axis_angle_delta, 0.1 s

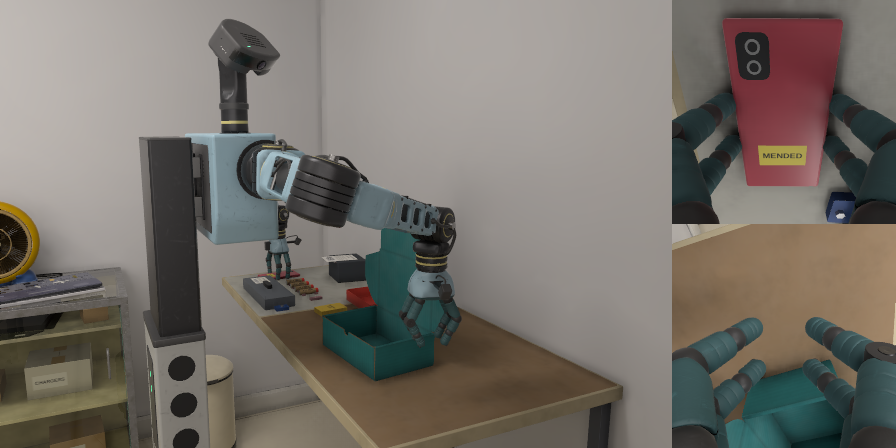R 318 -396 141, 0 0 -100, -97 26 0, 30, tips 19 -23 131, 19 23 131, -19 23 131, -19 -23 131. L 354 629 14, 0 0 -100, 4 -100 0, 65, tips 19 39 131, 19 -42 131, -19 -42 131, -19 40 131. Base. Camera -268 -1252 541, 41 90 -17, 91 -41 -1

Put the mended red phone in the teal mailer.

right position: 0.1 0.0 0.0; gripper: 3.0; thumb: 0.0 0.1 0.0; index: 0.0 0.0 0.0; middle: 0.0 0.0 0.0; ring: 0.0 0.0 0.0
left position: 0.0 0.0 0.5; gripper: 5.0; thumb: 0.0 -1.2 -0.1; index: 0.0 1.9 -0.2; middle: 0.0 1.7 -0.1; ring: 0.0 -1.9 -0.2
base: 0.0 0.0 0.0
